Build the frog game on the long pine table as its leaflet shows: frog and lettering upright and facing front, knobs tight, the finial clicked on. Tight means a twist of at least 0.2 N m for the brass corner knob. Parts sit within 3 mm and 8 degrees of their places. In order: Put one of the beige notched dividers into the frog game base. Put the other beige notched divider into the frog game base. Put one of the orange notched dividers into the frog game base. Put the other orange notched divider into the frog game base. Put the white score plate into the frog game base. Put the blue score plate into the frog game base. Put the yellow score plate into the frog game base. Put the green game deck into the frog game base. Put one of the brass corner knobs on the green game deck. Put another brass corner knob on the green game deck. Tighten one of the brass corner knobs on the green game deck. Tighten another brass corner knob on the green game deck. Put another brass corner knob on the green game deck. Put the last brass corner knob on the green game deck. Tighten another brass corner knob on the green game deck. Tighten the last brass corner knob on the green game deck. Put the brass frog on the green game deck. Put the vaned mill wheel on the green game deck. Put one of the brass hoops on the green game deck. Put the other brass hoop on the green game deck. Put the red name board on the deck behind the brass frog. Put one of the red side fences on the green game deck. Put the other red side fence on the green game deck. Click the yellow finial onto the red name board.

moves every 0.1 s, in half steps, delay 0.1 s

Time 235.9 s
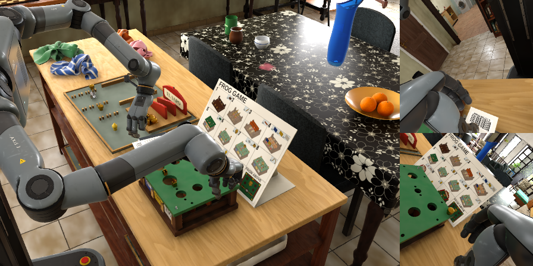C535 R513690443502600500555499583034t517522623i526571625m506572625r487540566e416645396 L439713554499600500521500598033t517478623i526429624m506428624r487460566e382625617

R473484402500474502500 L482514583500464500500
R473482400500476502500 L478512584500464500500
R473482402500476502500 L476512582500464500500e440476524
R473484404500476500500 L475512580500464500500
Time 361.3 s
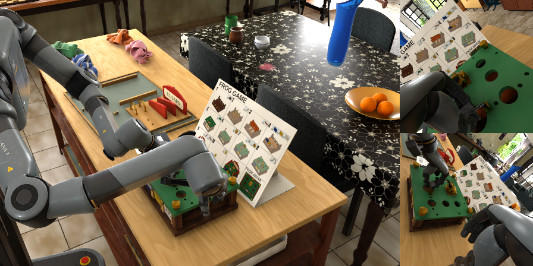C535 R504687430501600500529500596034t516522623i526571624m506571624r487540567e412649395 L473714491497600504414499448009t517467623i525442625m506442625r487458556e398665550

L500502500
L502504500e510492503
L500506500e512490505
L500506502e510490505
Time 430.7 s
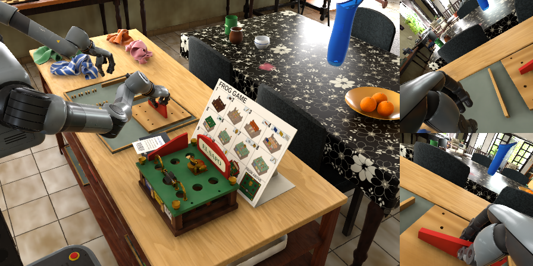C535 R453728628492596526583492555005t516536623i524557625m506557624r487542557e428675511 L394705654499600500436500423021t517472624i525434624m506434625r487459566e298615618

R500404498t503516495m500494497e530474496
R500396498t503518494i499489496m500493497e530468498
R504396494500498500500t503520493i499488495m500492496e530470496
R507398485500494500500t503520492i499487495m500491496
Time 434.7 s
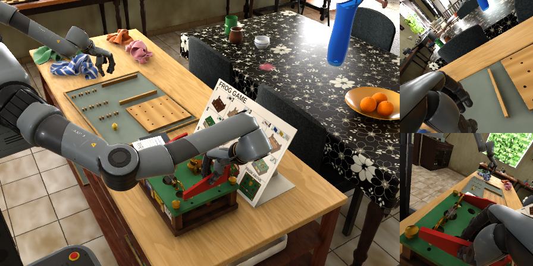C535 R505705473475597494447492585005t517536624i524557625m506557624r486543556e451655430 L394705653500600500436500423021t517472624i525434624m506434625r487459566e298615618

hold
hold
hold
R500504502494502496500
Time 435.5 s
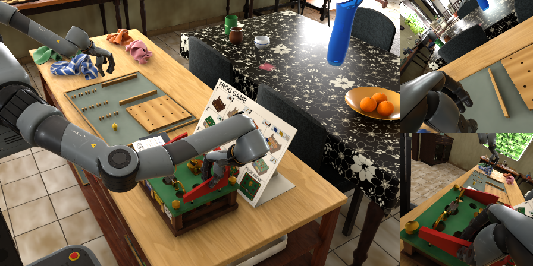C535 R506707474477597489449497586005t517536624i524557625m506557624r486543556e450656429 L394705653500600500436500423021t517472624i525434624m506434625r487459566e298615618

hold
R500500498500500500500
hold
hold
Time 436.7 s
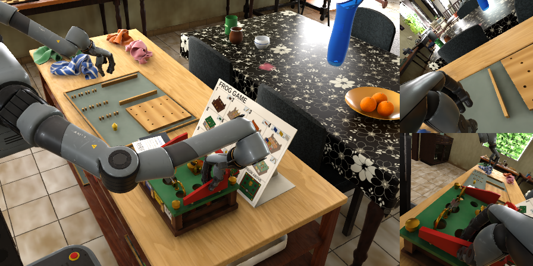C535 R506710473477597489449497586005t517536624i524557625m506557624r486543556e450657430 L394705653500600500436500423021t517472624i525434624m506434625r487459566e298615618

hold
R500506500
R500514502
R500510502498498502500
hold
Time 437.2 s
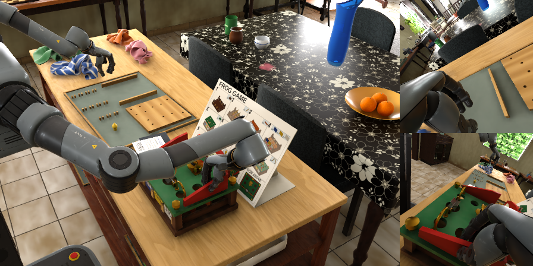C535 R506711473477597489449497586005t517536624i524557625m506557624r486543556e451658431 L393705653500600500436500423021t517472624i525434624m506434625r487459566e298615618

R500504500500500500500t503517494i499490496m500494497
Rt503519494i499489496m500493497
Rt503521493i499488496m500492497
Rt502516495i499491497m500494497
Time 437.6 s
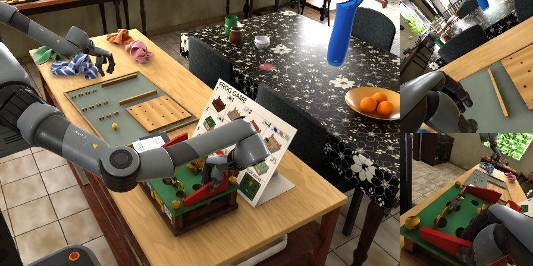C535 R506711473477597489448498586005t517536624i524557625m506557624r486543556e451658431 L393705653500600500436500423021t517472624i525434624m506434625r487459566e298615618

R500502500t501505499i500497499m500498499
Rt500499500i500500499m500500499
R500500500t500498500i500501500m500501500
R500496500t500498500i500502500m500502500
R500484500t500498499i500502500m500503500
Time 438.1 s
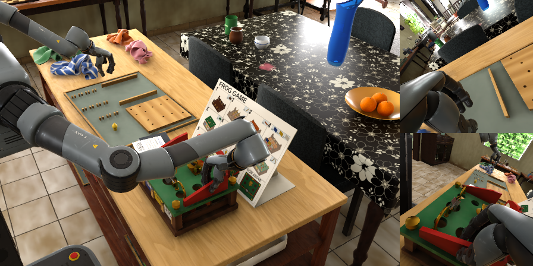C535 R506711473476597489448498586010t517533624i525559625m506559624r486543556e451658431 L394705653499600500436500423021t517472624i525434624m506434625r487459566e298615618

R500470500t500495499i501506499m500506500r500499502
R500462500t500490499i501511499m500511500r500499505
R496458502t500490500i501511500r500498506
R487458515r500498506
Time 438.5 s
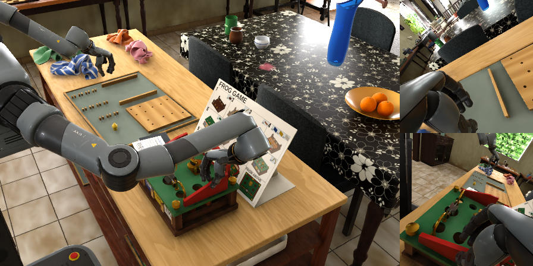C535 R505703474477597489448498586027t517525623i526569624m506569624r487541561e451655429 L394705653500600500436500423021t517472624i525434624m506434625r487459566e298615618

R476466530500502500500r500499505
R459482551502504498500t500499500r500500504
R441496572502504496500e482498471
R433504581502504496500e484500477
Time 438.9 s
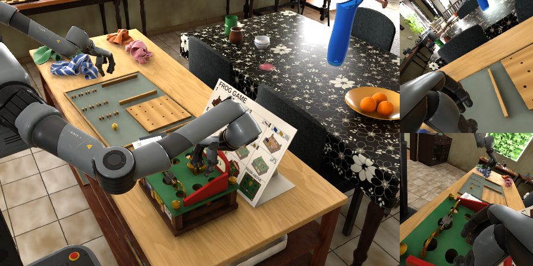C535 R497699485479597490450498587033t517522623i526571625m506571624r487540566e448654424 L394705653499600500436500423021t517472624i525434624m506434625r487459566e298615618

R432506583504504496500e489506485
R434506583504504496500
R434506583502506496500
R434504583504506496500
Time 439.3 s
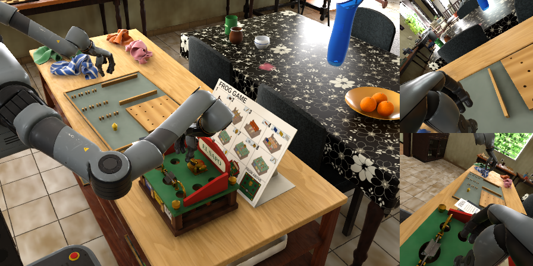C535 R484700501482598491452499588033t517522623i526571625m506571624r487540566e446655422 L393705653499600500436500423021t517472624i525434624m506434625r487459566e298616618

R432504583504504496500
R434506583504504496500
R434506583504504496500
R435504581502504496500
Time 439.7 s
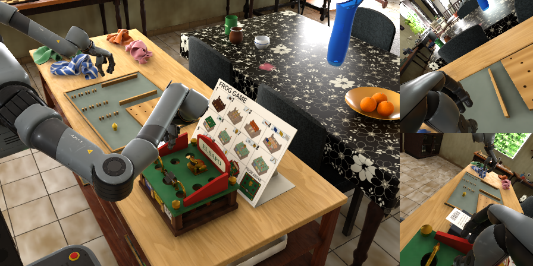C535 R470701520484599493455499590033t517522623i526571625m506571624r487540566e447659425 L393705653500600500436500423021t517472624i525434624m506434625r487459566e298615618

R433504581502506496500
R433504581504506494500e513516541
R434504583504504494500
R434504583504504496500
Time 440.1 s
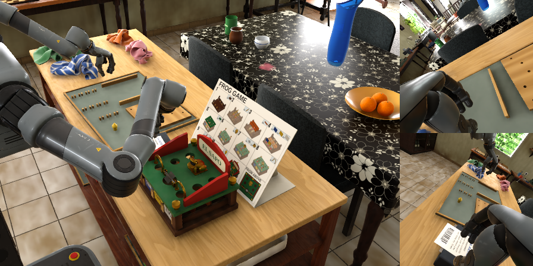C535 R454702540488599495459500591033t517522623i526571625m506571624r487540566e450665436 L394705653500600500436500423021t517472624i525434624m506434625r487459566e298615618

R434506583504504496500
R435504581504504494500
R435504581504504494500
R435504581502504494500
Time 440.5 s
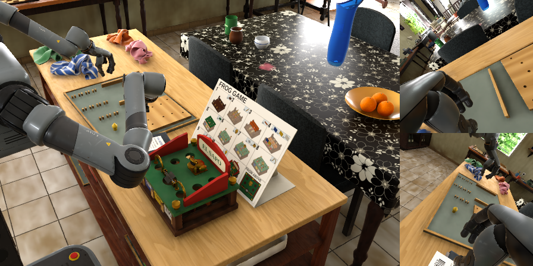C535 R439703559492600497462499592033t517522623i526571625m506571624r487540566e452670451 L394705653499600500436500423021t517472624i525434624m506434625r487459566e298615618

R434506583502506494500
R435506581504506494500
R435506581504504496500
R435510581504504496500
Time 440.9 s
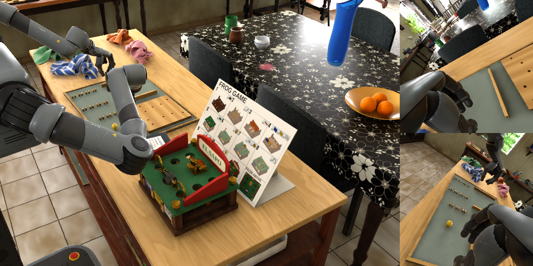C535 R425704577495600498465500594033t517522623i526571625m506571624r487540566e451674469 L394705653499600500436500423021t517472624i525434624m506434625r487459566e298615618

R441516576504504494500
R447528570502504494500
R452540561502504496500
R461554549
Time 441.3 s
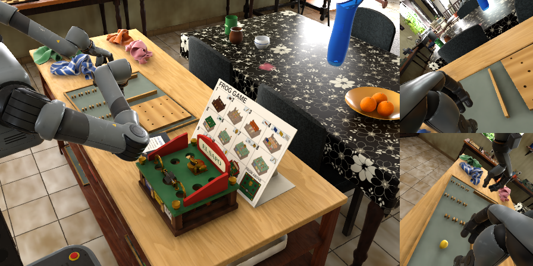C535 R414708592498600499467500594033t517522623i526572625m506571624r487540566e447676482 L393705653499600500436500423021t517472624i525434624m506434625r487459566e298615618

R472562534502502498500
R483568521502502498500
R493570513502502498500
R498562504
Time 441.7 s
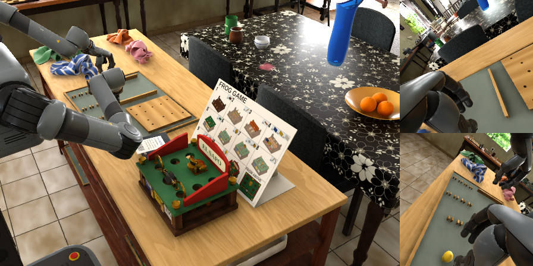C535 R408724599500600500468500595033t517522623i526572625m506571624r487540566e439681490 L393705653500600500436500423021t517472624i525434624m506434625r487459566e298615618

R500546500
R502526500
hold
hold
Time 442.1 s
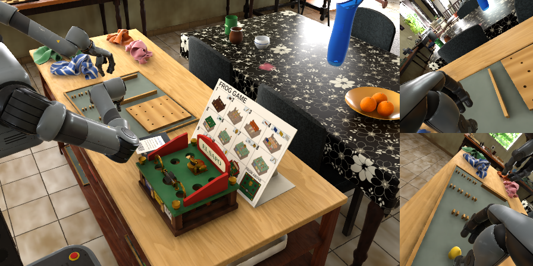C535 R408730599500600500469500595033t517522623i526572625m506571624r487540566e438683490 L394705653500600500436500423021t517472624i525434624m506434625r487459566e298615618

R500512500
R502524500502500498500
R502530500
R502532500
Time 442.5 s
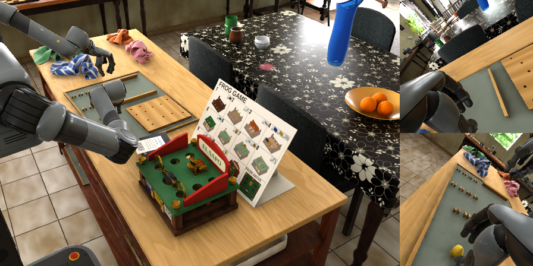C535 R408735600501600501469499595033t517522623i526572625m506571624r487540566e437685489 L394705653500600500436500423021t517472624i525434624m506434625r487459566e298615618

R500528500
R500524500
R500516500
hold
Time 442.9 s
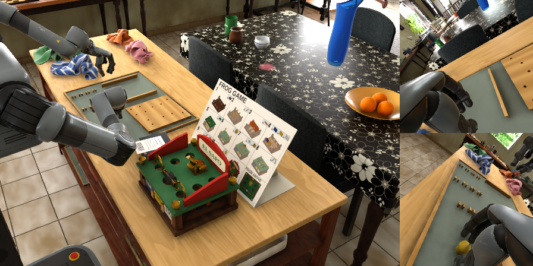C535 R408740600501600501468499595033t517522623i526572625m506571624r487540566e435686489 L393705653500600500436500423021t517472624i525434624m506434625r487459566e298615618

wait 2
Rt500505500i500495500m500496500
hold
Ri499495500
Rt500504500i499495500m500496500
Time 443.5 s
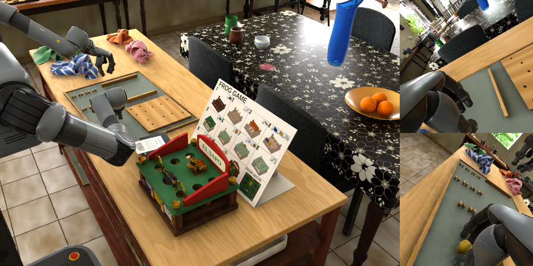C535 R408740600501600501469499595025t517526623i525567625m506567624r487540566e435686489 L394705653500600500436500423021t517472624i525434624m506434625r487459566e298615618

Ri500495500m500496500
Rt500503500i499494500m500496501
Rt500503500i499494499m500496500
Rt500499500i500499500m500495500
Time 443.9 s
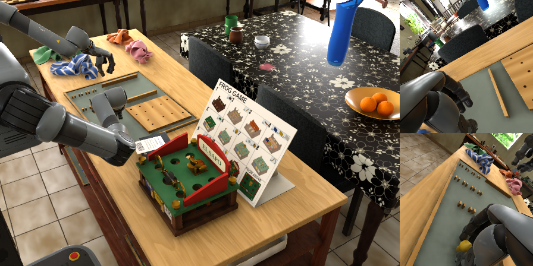C535 R408740600501600501469499595018t517529624i525562625m506563625r487540566e435686489 L394705653500600500436500423021t517472624i525434624m506434625r487459566e298615618

Rm500497500
Rt501508498i500496499m500498499
Rt501515496i499492498m500496498r500500497
Rt500511497i500495498m500498498
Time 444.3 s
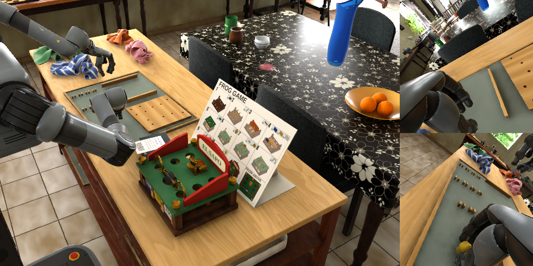C535 R408740600501600501469499595016t517529623i525561625m506561625r487540566e435686489 L394705653500600500436500423021t517472624i525434624m506434625r487459566e298615618

Rt501511497i500494498m500496498r500500497
Rt501512497i499493498m500495498r500500497
Rt502513497m500494498r500500497
Rr500500497
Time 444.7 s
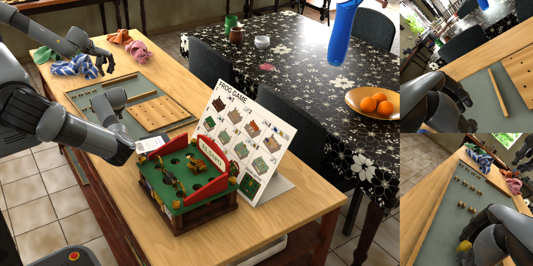C535 R408740600501600501469499595015t517530623i525561625m506562624r487541563e435686489 L394705653500600500436500423021t517472624i525434624m506434625r487459566e298615618

Ri499492497r500500497
R500490500
R500470500r500501497
R504446496
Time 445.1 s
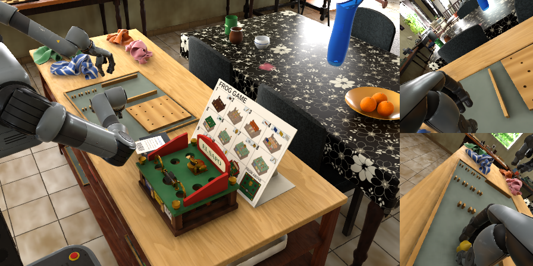C535 R408738600501600501469499595014t517530623i525560625m506561624r487541559e436686489 L394705653500600500436500423021t517472624i525434624m506434625r487459566e298615618

R509424491
R527420478t502514496m500494497r500501499
R551432456498502500500t502516495i499491497m500493497
R570450439t502518495i499490497m500492497
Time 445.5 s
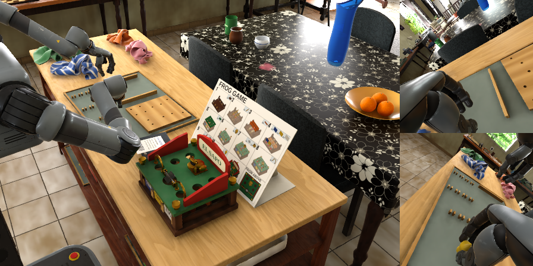C535 R412723596501600501469499595014t517531623i525560625m506561624r487542557e443681484 L393705654500600500436500423021t517472624i525434624m506434625r487459566e298615618

R578464432t502518494r500501500
R579470430e537472425
R579472430i499489496m500492496
R582470432498502502500
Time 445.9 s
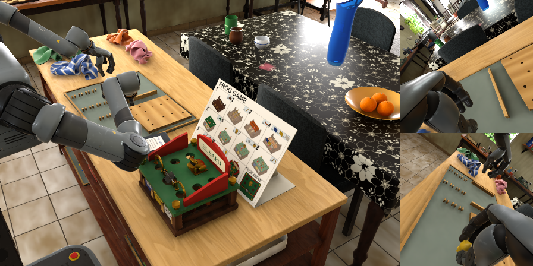C535 R429714581501600501470499595014t517531623i525561625m506561625r486543557e450675468 L394705653500600500436500423021t517472624i525434624m506434625r487459566e298615618

R582470432
R581472430500502500500
R581472430
R582472432
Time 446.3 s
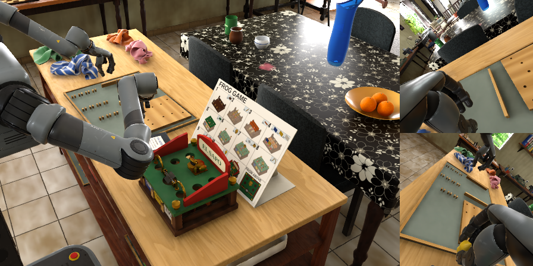C535 R447708566501600502471499596014t517531623i525560625m506561624r486543557e453669451 L394705653500600500436500423021t517472624i525434624m506434625r487459566e298615618

R582472432498502500500
R580472432
R580470432
R580472432
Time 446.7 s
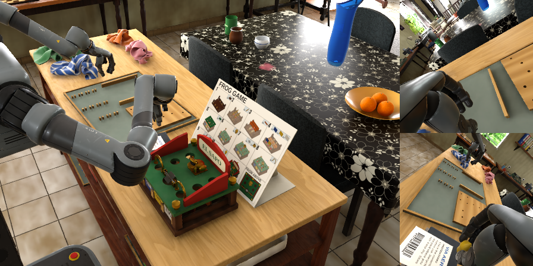C535 R465701550501600501472499596014t517531623i525560625m506561624r486543557e453661439 L394705653500600500436500423021t517472624i525434624m506434625r487459566e298615618

R582472432500502500500
R582470432t503515495i499491497m500494497
R582470432498502500500t502513496i499492497m500495498
R580470432498502500500t502512496e499470480
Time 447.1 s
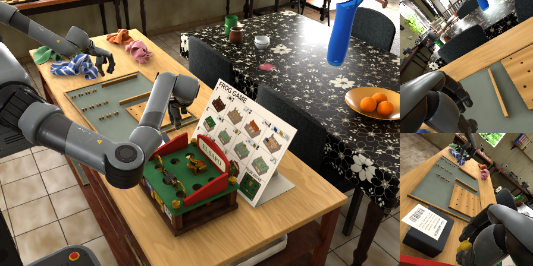C535 R480695537501600502473499596014t517531623i525560625m506561624r486543557e452656433 L394705653500600500436500423021t517472624i525434624m506434625r487459566e298615618

R580472432e499472484
R580470432500502500500e501478492
R578470434i499493498e504484500
R566480445e504486504
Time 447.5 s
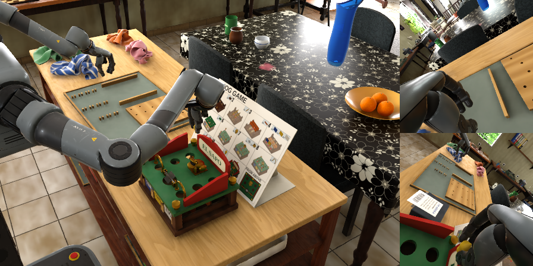C535 R498689521501600501474499597014t517530623i525560624m506561624r486543557e452651429 L394705653500600500436500423021t517472624i525434624m506434625r487459566e298615618

R547498461
R525508478
R510504493
hold
